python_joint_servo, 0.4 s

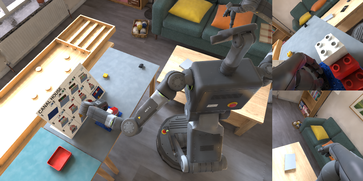R joints 100 47 -65 114 -106 101 -119, 452 -183 422, 0 0 -100, 100 0 0, 96, tips 15 -12 123, 21 106 124, 4 106 125, -13 107 122, -28 104 102. L joints -47 42 65 72 96 -88 -94, 69 657 46, -1 2 -100, -84 55 2, 8, tips 15 -35 124, 24 -59 125, 6 -58 126, -10 -40 66, -21 -39 59. Torso joints 314. Base. Camera -509 416 1207, 53 1 -85, -5 -100 -4
right.servo_j([1.751, 0.821, -1.131, 1.984, -1.848, 1.756, -2.075])
right.gripper.move(0.096)
right.move_thumb(0.015, -0.012, 0.123)
right.move_index(0.021, 0.106, 0.124)
right.move_middle(0.004, 0.106, 0.125)
right.move_ring(-0.013, 0.107, 0.122)
right.move_little(-0.028, 0.104, 0.102)
left.servo_j([-0.814, 0.734, 1.143, 1.251, 1.668, -1.528, -1.639])
left.gripper.move(0.008)
left.move_thumb(0.015, -0.035, 0.124)
left.move_index(0.024, -0.059, 0.125)
left.move_middle(0.006, -0.058, 0.126)
left.move_ring(-0.010, -0.040, 0.066)
left.move_little(-0.021, -0.039, 0.059)
torso.move(0.314)
base.move(0.000, 0.000, 0.000)

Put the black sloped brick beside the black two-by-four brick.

right.servo_j([1.751, 0.821, -1.131, 1.984, -1.847, 1.756, -2.076])
left.servo_j([-0.824, 0.730, 1.146, 1.329, 1.671, -1.519, -1.568])
left.gripper.move(0.045)
left.move_thumb(0.015, -0.016, 0.125)
left.move_index(0.024, -0.077, 0.125)
left.move_middle(0.006, -0.077, 0.125)
left.move_little(-0.021, -0.039, 0.060)
